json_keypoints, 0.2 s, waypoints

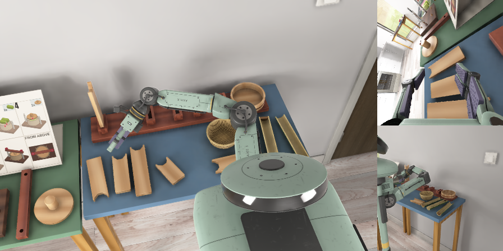R 636 427 120, -39 72 -57, 74 -13 -66, 68. Base. Camera -281 249 1341, 61 -8 -79, -19 -98 -5
{"arm": {"points": [682.5, 340.6, 188.3, 603.4, 433.0, 149.0, 668.4, 421.8, 90.7]}, "base": [0.0, 0.0, 0.000]}

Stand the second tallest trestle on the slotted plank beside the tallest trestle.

{"arm": {"points": [661.8, 345.1, 182.6, 581.2, 431.3, 133.6, 637.9, 404.4, 72.0]}, "base": [-0.1, 0.0, 0.000]}
